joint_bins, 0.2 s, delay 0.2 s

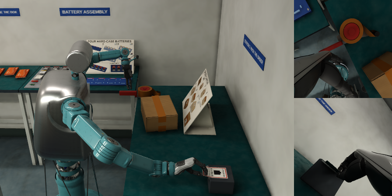R joints 92 65 -118 84 -45 -53 145, 670 -495 88, 81 -21 -55, 53 -14 84, 2, tips 15 37 125, 21 53 125, 5 54 125. L joints 89 84 -75 77 121 -94 91, 447 460 152, 9 -93 -35, 8 -34 94, 96, tips 15 12 123, 21 -106 124, 4 -106 125. Torso joints 221. Base. Camera 229 -1621 1066, 14 88 -45, 99 -16 -1

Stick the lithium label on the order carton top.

129 129 128 129 128 129 127 0 129 135 124 128 121 125 128 125 127 128 128 128 128 128 128 128 255 128 128 128 128 128 128 128 128 128 128 128 128 128
